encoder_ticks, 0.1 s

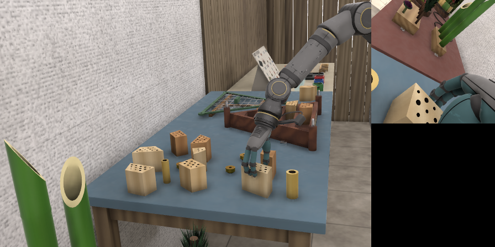R joints -36 51 4 78 35 19 -54, 475 411 65, 1 0 -100, 46 89 1, 41, tips 13 11 104, 20 64 105, 6 65 105. Torso joints 584. Base. Camera 291 1367 491, 35 -89 -28, -93 -35 -8
1633,2631,2098,2935,2442,2268,1433,41,13,11,104,20,64,105,6,65,105,584,0,0,2048

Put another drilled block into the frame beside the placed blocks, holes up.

1633,2629,2097,2936,2442,2270,1434,23,14,34,100,19,55,103,5,55,102,584,0,0,2048
